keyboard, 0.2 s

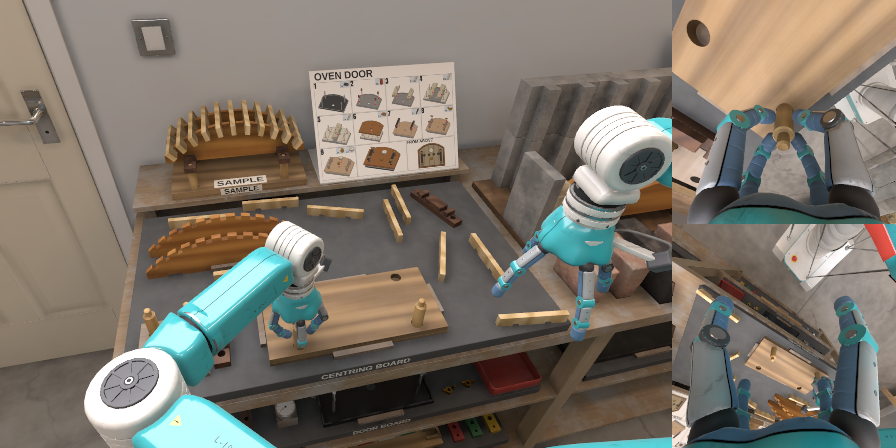R 301 440 400, 0 100 0, -100 0 -8, 126, tips 0 -73 123, 72 0 123, 0 72 123, -72 0 123. L -52 677 497, 0 100 3, 97 0 23, 27, tips 0 22 123, 21 0 123, 0 -19 122, -19 0 122. Base. Camera 1551, 2 64 77, 100 -3 0

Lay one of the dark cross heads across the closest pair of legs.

L> r1 z4
